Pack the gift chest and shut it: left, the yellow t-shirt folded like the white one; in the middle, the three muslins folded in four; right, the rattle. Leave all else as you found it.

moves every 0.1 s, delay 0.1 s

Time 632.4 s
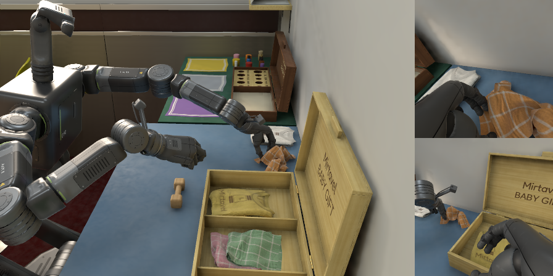C528 R478646489512582556599485501034t515522624i524571626m506571626r490540566l479539559e388638417 L545686562522597487429506430034t515478624i524429625m506429625r490460566l479461559e451628595

L500504500
L500502501
hold
hold
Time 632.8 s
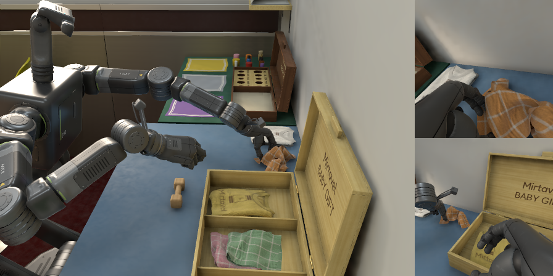C528 R478646489512582556599485501034t515522624i524571626m506571626r490540566l479539559e388638417 L545688562522597487429506429034t515478624i524429625m506429625r490460566l479461559e451630594

hold
L499499501
hold
L498500501
L498501501
L499502501
L499503501
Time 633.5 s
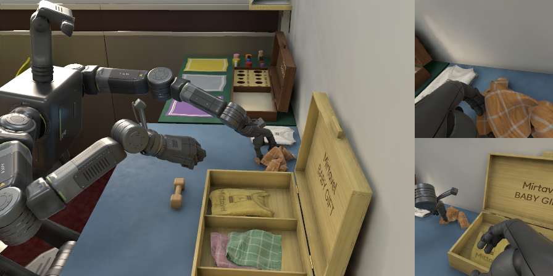C528 R478646489512582556599485501034t515522624i524571626m506571626r490540566l479539559e388638417 L545689562522597487429506429034t515478624i524429625m506429625r490460566l479461559e451631594

L499503501
hold
L499503501
R500499501
